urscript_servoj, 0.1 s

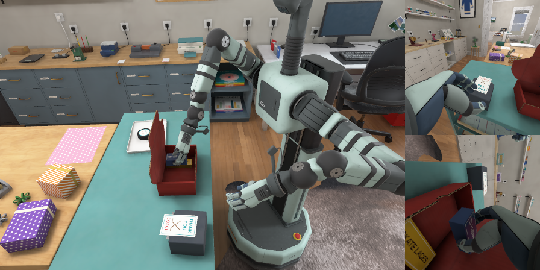R joints 135 -10 20 108 -5 19 -63, 543 5 103, 52 -19 -84, 33 94 0, 40, tips 13 11 105, 20 64 105, 6 63 105, -8 35 48. L joints 125 104 73 127 50 -1 -24, 443 330 210, 28 -69 -67, -93 -37 0, 32, tips 12 -17 105, 18 -61 105, 3 -62 105, -10 -62 102. Torso joints 721. Base. Camera 679 749 788, -26 -75 -60, -94 35 -4
servoj([2.3647, -0.1732, 0.3495, 1.8821, -0.0906, 0.3395, -1.1082]) # right
rq_move(128) # right
set_thumb([0.013, 0.011, 0.105]) # right
set_index([0.020, 0.064, 0.105]) # right
set_middle([0.006, 0.063, 0.105]) # right
set_ring([-0.008, 0.035, 0.048]) # right
servoj([2.1764, 1.8085, 1.2797, 2.2170, 0.8813, -0.0178, -0.4259]) # left
rq_move(153) # left
set_thumb([0.012, -0.017, 0.105]) # left
set_index([0.018, -0.061, 0.105]) # left
set_middle([0.003, -0.062, 0.105]) # left
set_ring([-0.010, -0.062, 0.102]) # left
set_torso([0.721])
set_base([0.000, 0.000, 0.0000])

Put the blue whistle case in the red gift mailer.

servoj([2.2915, -0.1828, 0.3261, 1.8499, -0.1041, 0.3768, -1.1304]) # right
rq_move(175) # right
set_thumb([0.013, 0.026, 0.103]) # right
set_index([0.019, 0.058, 0.104]) # right
set_middle([0.005, 0.056, 0.103]) # right
set_index([0.018, -0.062, 0.106]) # left
set_base([0.000, 0.000, 0.0001])
